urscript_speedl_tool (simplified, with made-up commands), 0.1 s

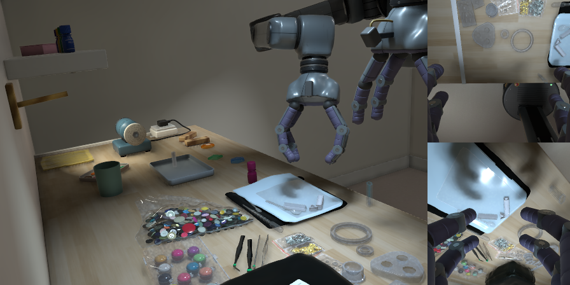R 188 277 831, -12 96 -27, 91 0 -40, 62, tips 22 -40 176, 22 40 176, -22 40 176, -22 -40 176. L 298 166 627, 0 100 0, -40 0 92, 151, tips 22 88 176, 22 -88 176, -22 -88 176, -22 88 176. Camera 390, -3 26 96, 100 10 0

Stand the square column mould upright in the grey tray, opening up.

right: speedl(in_tool([-0.007, 0.019, 0.041, -0.03, -0.61, -0.08]), a=5)
right: rq_move(187)
right: set_thumb([0.000, 0.034, 0.000])
right: set_index([0.000, -0.031, 0.000])
right: set_middle([0.000, -0.031, 0.000])
right: set_ring([0.000, 0.031, 0.000])
left: speedl(in_tool([0.000, 0.000, 0.000, 0.00, 0.00, 0.00]), a=5)
left: rq_move(0)
left: set_thumb([0.000, 0.000, 0.000])
left: set_index([0.000, 0.000, 0.000])
left: set_middle([0.000, 0.000, 0.000])
left: set_ring([0.000, 0.000, 0.000])
